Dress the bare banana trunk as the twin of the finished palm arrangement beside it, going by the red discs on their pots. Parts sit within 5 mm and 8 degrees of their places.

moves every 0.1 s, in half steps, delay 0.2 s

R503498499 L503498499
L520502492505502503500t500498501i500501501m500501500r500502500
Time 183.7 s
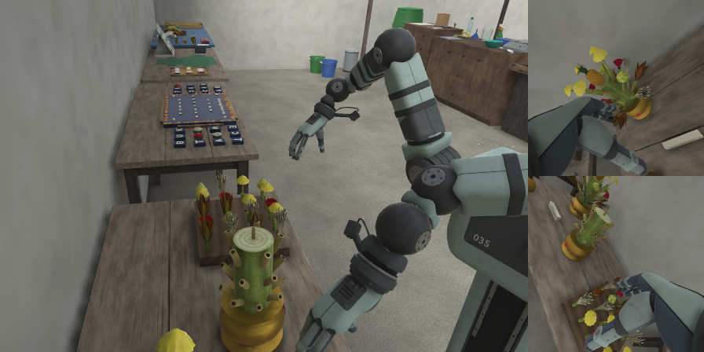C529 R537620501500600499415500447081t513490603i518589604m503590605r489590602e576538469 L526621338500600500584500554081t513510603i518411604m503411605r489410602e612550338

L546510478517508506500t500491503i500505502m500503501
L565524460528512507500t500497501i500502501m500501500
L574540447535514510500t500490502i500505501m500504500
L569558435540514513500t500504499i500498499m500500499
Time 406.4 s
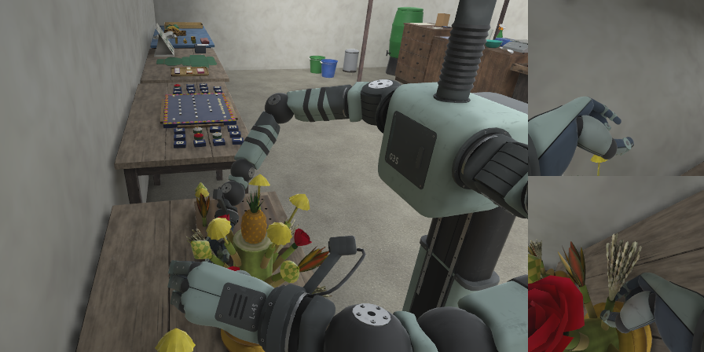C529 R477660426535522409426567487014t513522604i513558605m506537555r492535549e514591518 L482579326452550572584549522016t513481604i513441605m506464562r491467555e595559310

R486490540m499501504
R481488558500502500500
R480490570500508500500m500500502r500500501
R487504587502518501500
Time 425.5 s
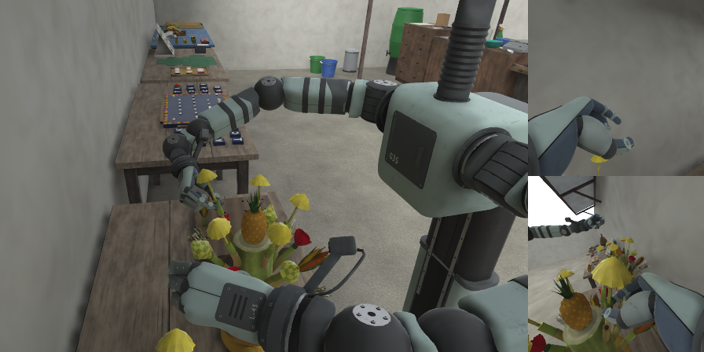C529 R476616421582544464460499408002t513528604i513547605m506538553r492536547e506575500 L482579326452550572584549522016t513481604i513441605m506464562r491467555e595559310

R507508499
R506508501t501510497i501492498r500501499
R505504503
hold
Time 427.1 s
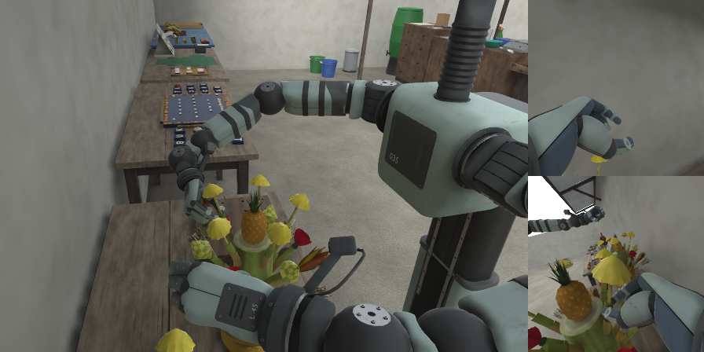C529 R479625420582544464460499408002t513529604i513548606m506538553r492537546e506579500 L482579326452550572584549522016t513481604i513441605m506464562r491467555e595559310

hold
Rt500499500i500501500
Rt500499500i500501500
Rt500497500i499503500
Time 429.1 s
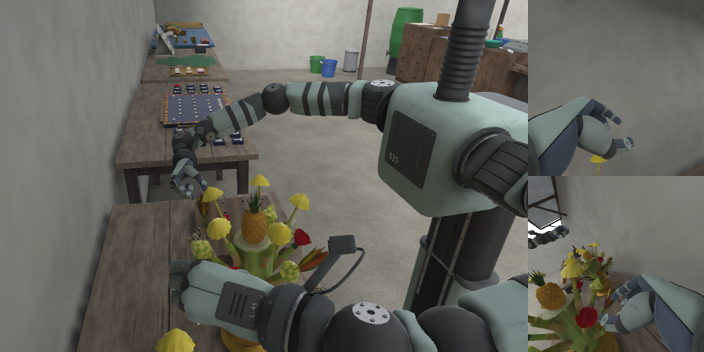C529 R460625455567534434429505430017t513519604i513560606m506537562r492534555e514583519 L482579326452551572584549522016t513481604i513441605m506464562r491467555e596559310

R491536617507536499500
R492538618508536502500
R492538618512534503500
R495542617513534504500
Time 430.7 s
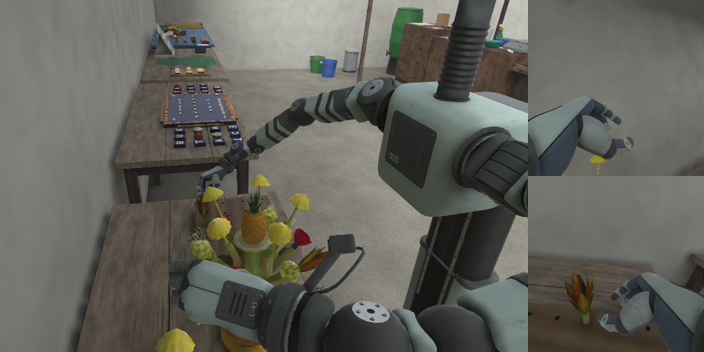C529 R453678524493573432400500509017t513519604i513560606m506537562r492534555e535602537 L482579326452551572584549522016t513481604i513441605m506464562r491467555e595559310

R501538461
R499530469
R501520479
R501508489
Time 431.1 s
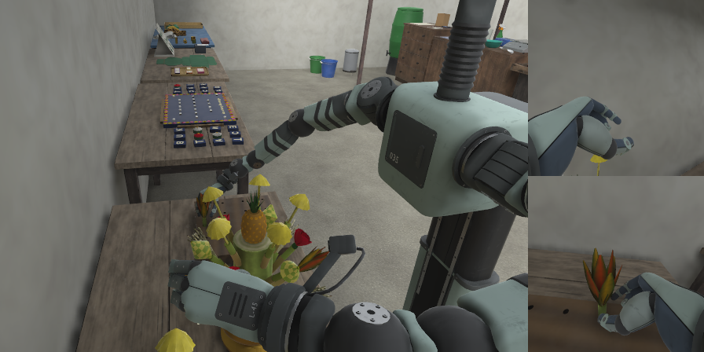C529 R453688516493573432401499510017t513519604i513560606m506537562r492534555e533609531 L482579326452551572584549522016t513481604i513441605m506464562r491467555e595559310

hold
hold
hold
hold
hold
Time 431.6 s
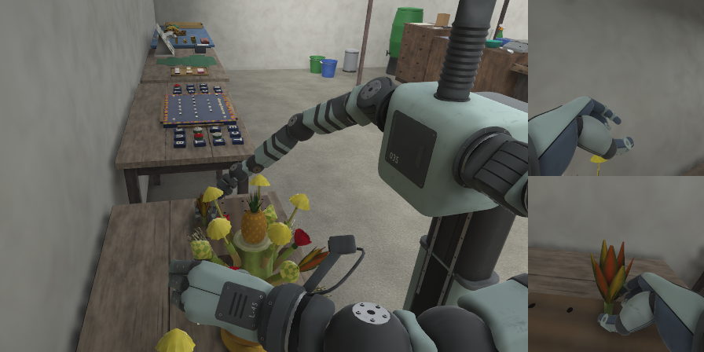C529 R453689514493573432401499510017t513519604i513560606m506537562r492534555e533610530 L482579326452551572584549522016t513481604i513441605m506464562r491467555e595559310

R501498498
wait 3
Rt500503500i500497499
Rt500504500i500494499
Rt500501500i500497500
Rt500501500
Rt500505499i501496499r500500499
Rt500501500i500500499r499500500
Rt500502500i500497500r499500500
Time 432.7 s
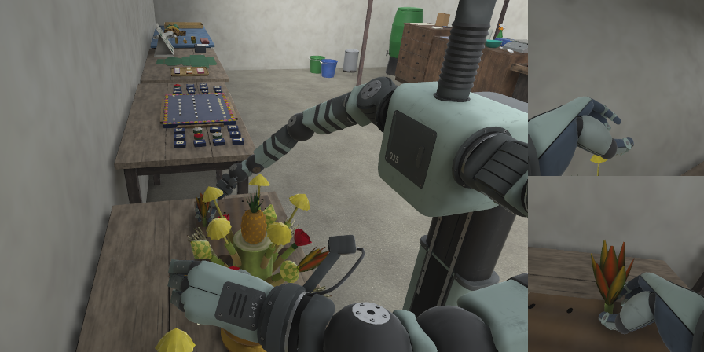C529 R453689514493573432401499510013t513521604i513557606m506537562r492534555e533610530 L482579326452551572584549522016t513481604i513441605m506464562r491467555e595559310

Rt500503501i500498501r500500501
Ri500498501
Rt499504500i500495500
Rt499506500i500494500
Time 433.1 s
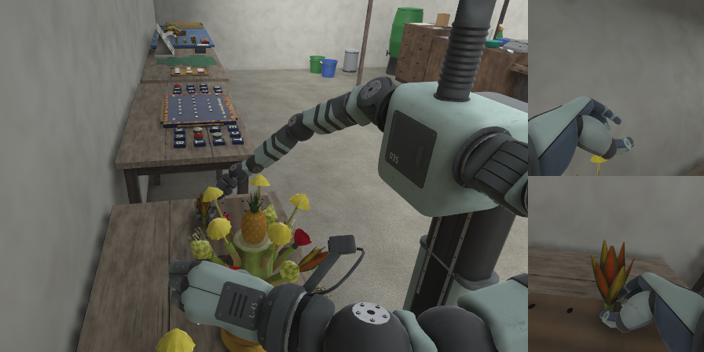C529 R453689514493573432401499510007t513525605i513553606m506537562r491534556e533610530 L482579326452551572584549522016t513481604i513441605m506464562r491467555e595559310

Rt500506500
Rt500502499i500498499
Rt501506497i501494497m500500499r500500499
Rt501510496i502489496m500500497r500500497
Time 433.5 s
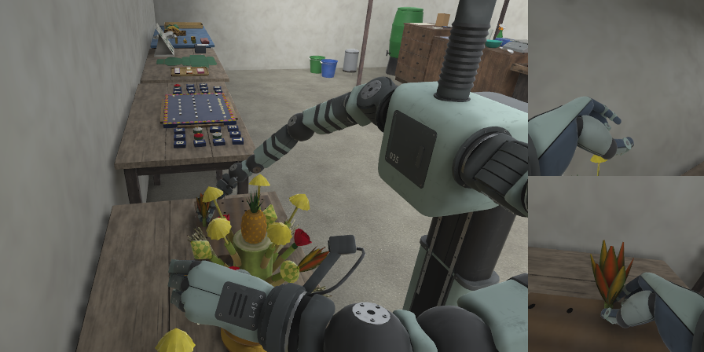C529 R453689514493573432401499510004t512528605i513551606m506537562r492534556e533610530 L482579326452551572584549522016t513481604i513441605m506464562r491467555e595559310

hold
R503488499i502491497m500500497
R503472499m500500497r500500498
R502454501r500500498
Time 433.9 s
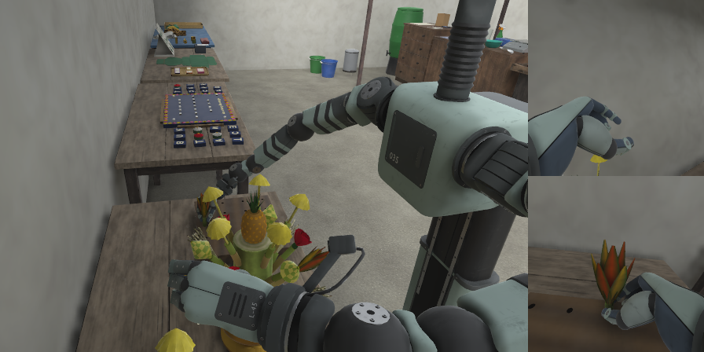C529 R453689514493573432401500510002t513528604i514549605m506537559r492534553e533609531 L482579326452551572584549522016t513481604i513441605m506464562r491467555e595559310

R503440499498500499500
R513438482491496500500m500500497r500500498
R530450455481490502500
R543462432471486500500r500500498
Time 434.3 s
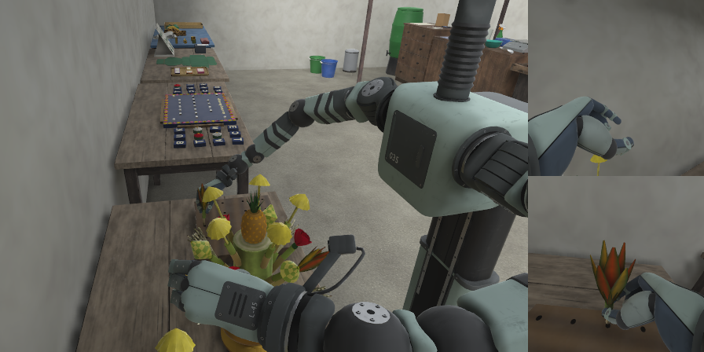C529 R454677512493571430400500509002t513529604i514549605m506537556r492534551e535598539 L482579326452551572584549522016t513481604i513441605m506464562r491467555e595559310

R549468415465486499500t502509497m500500498r500500498
R554470406461486497500
R552470405460486496500
R552470405459488494500m500501499r500501499
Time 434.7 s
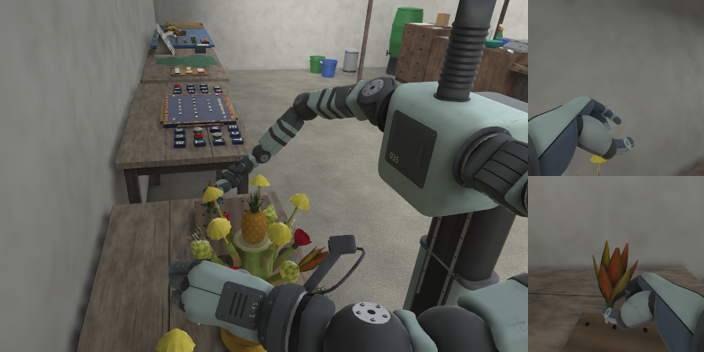C529 R464669494502553415400501499001t513529604i514549605m506537554r492534549e538597542 L482579326452551572584549522016t513481604i513441605m506464562r491467555e595559310

R553466403459488494500
R551462407462488495500e506528492
R550464413466490497500e504528491
R550466418468490498500r500501499e500526487
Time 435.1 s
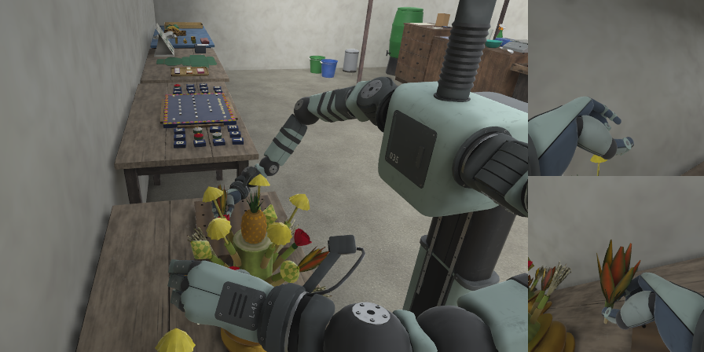C529 R475661473511526404401503489002t513529604i514549605m506538553r492535548e539601541 L482579326452551572584549522016t513481604i513441605m506464562r491467555e595559310

R543470428472492498500
R537474436478492500500
R531480444482494500500
R527488453485494499500
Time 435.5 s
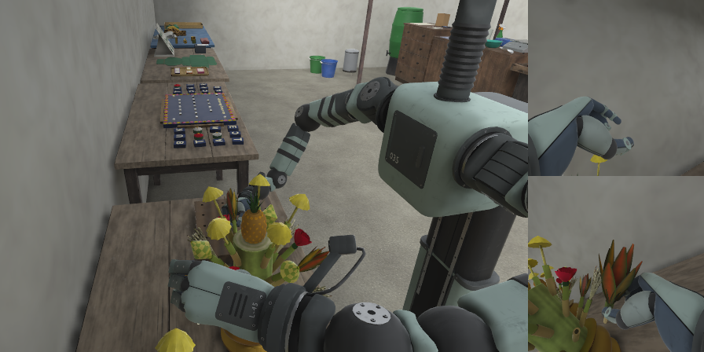C529 R485654455519503402402501481002t513530604i514549605m506538553r492536547e539606538 L482579326452551572584549522016t513481604i513441605m506464562r491467555e595559310

R523494462488496501500
R515498474493498501500
R507500490
hold
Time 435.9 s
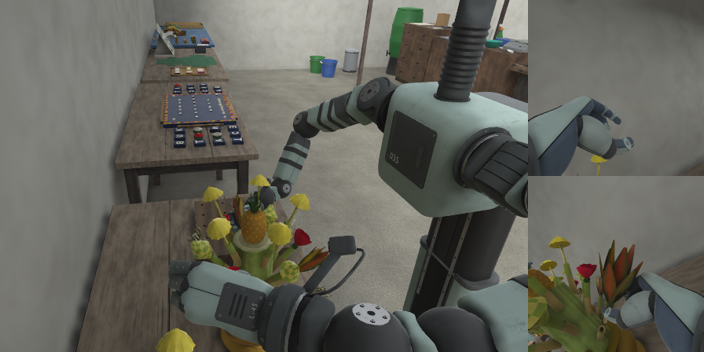C529 R489653448521496402402499479002t513530604i514549605m506538553r492536547e538610534 L482579326452551572584549522016t513481604i513441605m506464562r491467555e595559310

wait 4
R502500501
hold
hold
hold
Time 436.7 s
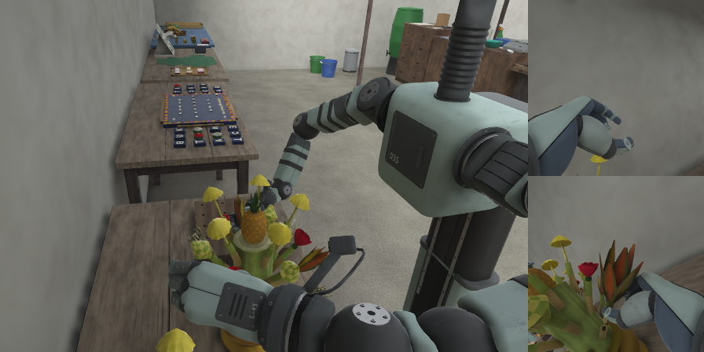C529 R489653448521496402402500479001t513530604i514549605m506538553r492536547e538610534 L482579326452551572584549522016t513481604i513441605m506464562r491467555e595559310

R503506493
R507510486502500501500
R508512484
R504508487
R502508490
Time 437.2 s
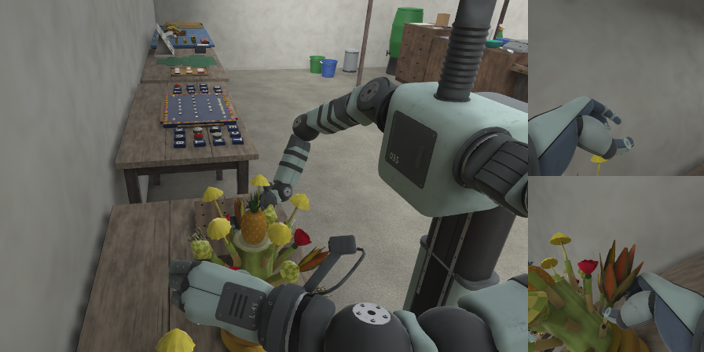C529 R489654446521497402402499479001t513530604i514549605m506538553r492536547e537612533 L482579326452551572584549522016t513481604i513441605m506464562r491467555e595559310

R504506491
R504506491
R503504493
hold
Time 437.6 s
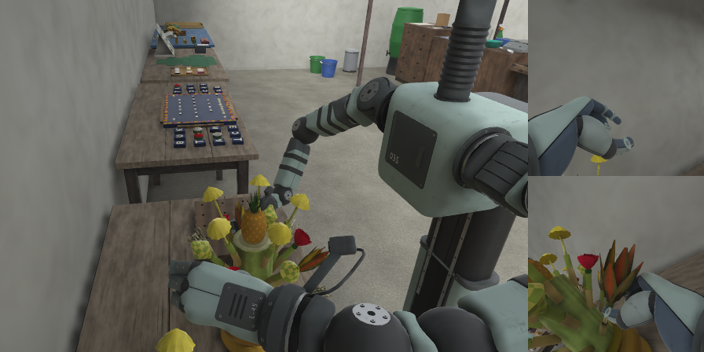C529 R490656443521497402402499479001t513530604i514549605m506538553r492536547e537614531 L482579326452551572584549522016t513481604i513441605m506464562r491467555e595559310

R503500499
hold
hold
R504506491
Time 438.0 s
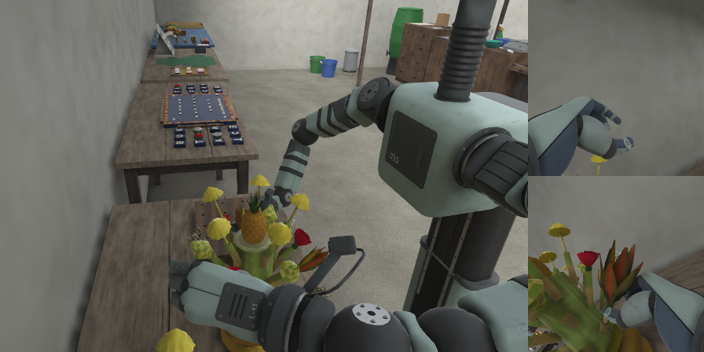C529 R490657442521497402402499479001t513530604i514549605m506538553r492536547e537614530 L482579326452550572584549522016t513481604i513441605m506464562r491467555e595559310

R507512481
R507516477
R505514480t502506498i500494498
R506508487t501502499i500498499
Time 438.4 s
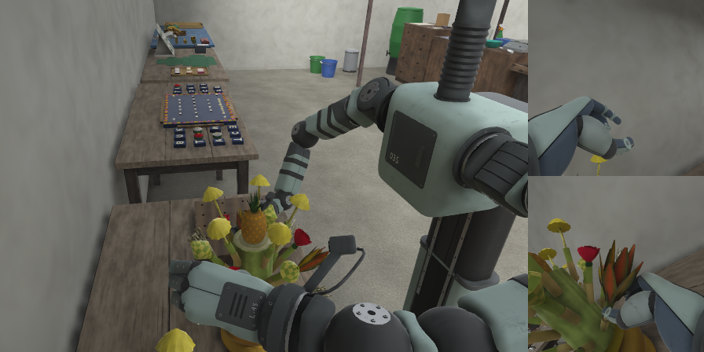C529 R491660439521497402402499479001t513530604i514549605m506538553r492536547e536617528 L482579326452550572584549522016t513481604i513441605m506464562r491467555e595559310

R504504495t500499500i500501500
hold
Ri500501500
Rt500499500i500501500
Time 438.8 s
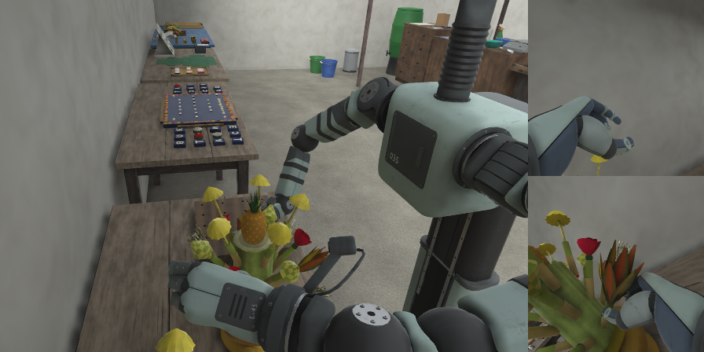C529 R491661437521497402402499479004t514528604i514550605m506538553r492536547e536618526 L482579326452551572584549522016t513481604i513441605m506464562r491467555e595559310

Rt500497500i500503500
Rt500492500i500508500m500499503r500499502
Rt499492500i499508500m500499506r500499504
R498498514m500498506r500498506
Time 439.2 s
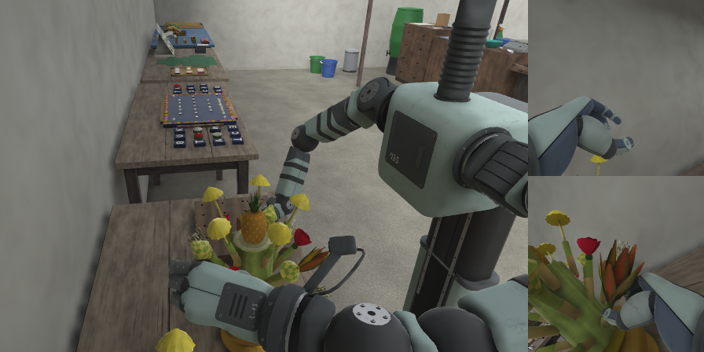C529 R491661437521497402402499479008t514525604i514553605m506538553r492535547e536618526 L482579326452550572584549522016t513481604i513441605m506464562r491467555e595559310

R494500535m499499506r500499505
R490502557m499500504r500499504e515494520
R484502575r500500503
R486498591500498500500m500500502
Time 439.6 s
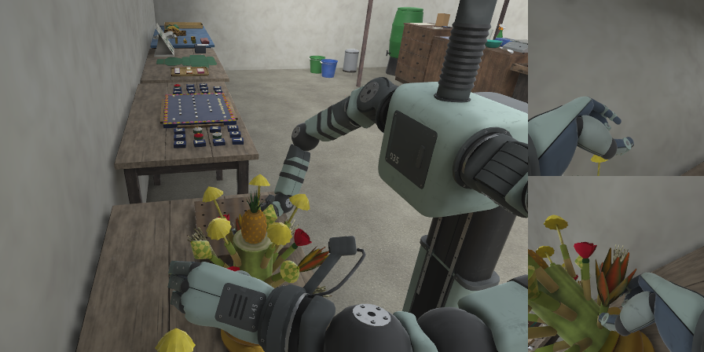C529 R490661444521497402402499479016t513520604i513559605m505536560r492534553e538617529 L482579326452550572584549522016t513481604i513441605m506464562r491467555e595559310

R489492601500496500500t500499500i500501500m500500501
R492488600t500495500i500505500
R496486593498500499500t500492500i500508500
R495486580t500490500i500510500
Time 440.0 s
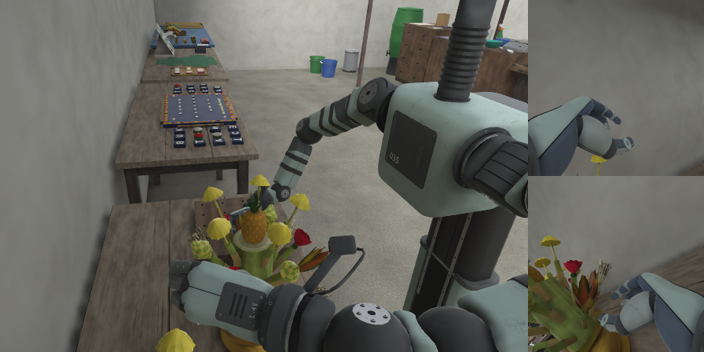C529 R487660464523497403403500477018t513518604i513561605m505536562r492534555e541613535 L482579326452551572584549522016t513481604i513441605m506464562r491467555e595559310

R494488568500502500500
R496492545
R499496520499502502500
hold
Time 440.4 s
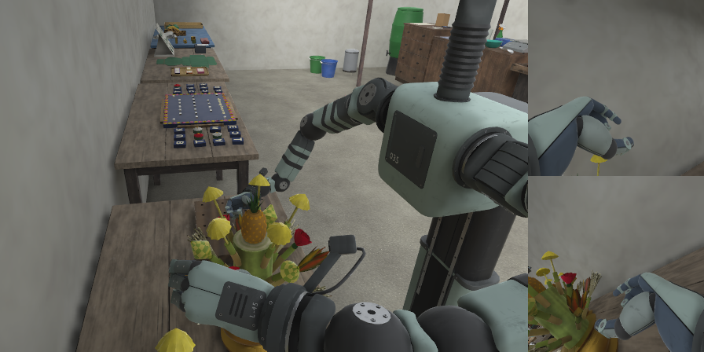C529 R486658479522497402402500478032t513509604i513570605m505536562r492534555e544612538 L482579326452551572584549522016t513481604i513441605m506464562r491467555e595559310

hold
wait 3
R501498498
hold
hold
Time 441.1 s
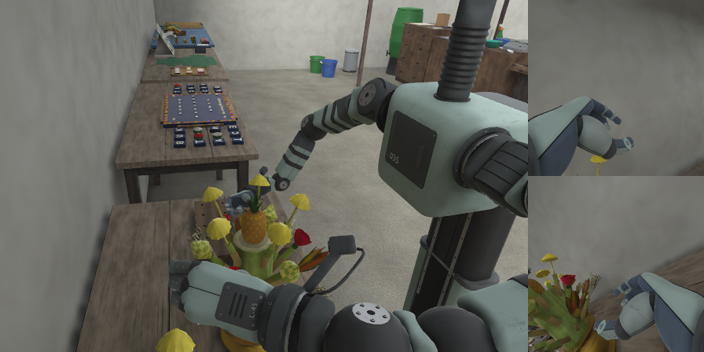C529 R486658479521497402402499479033t513508604i513571605m505536562r492534555e545612538 L482579326452551572584549522016t513481604i513441605m506464562r491467555e595559310

hold
hold
hold
hold
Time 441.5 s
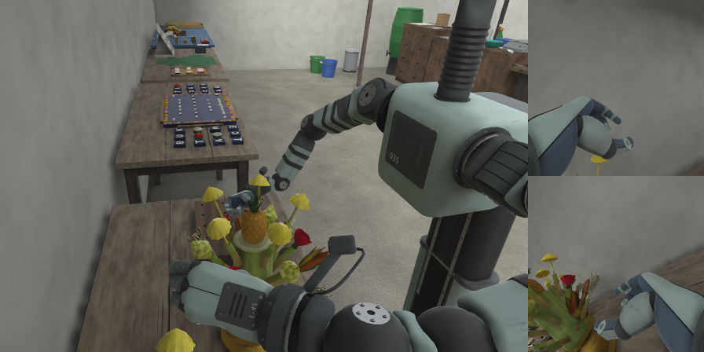C529 R486658479521497402402499479033t513508604i513571605m505536562r492534555e544612538 L482579326452551572584549522016t513481604i513441605m506464562r491467555e595559310

hold
hold
hold
hold
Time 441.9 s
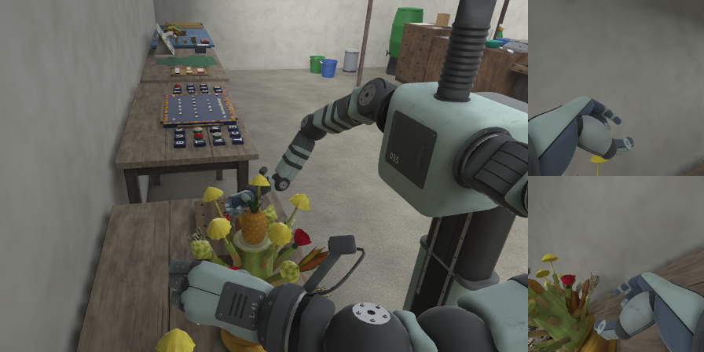C529 R486658479521497402402499479033t513508604i513571605m505536562r492534555e544612538 L482579326452551572584549522016t513481604i513441605m506464562r491467555e595559310

done
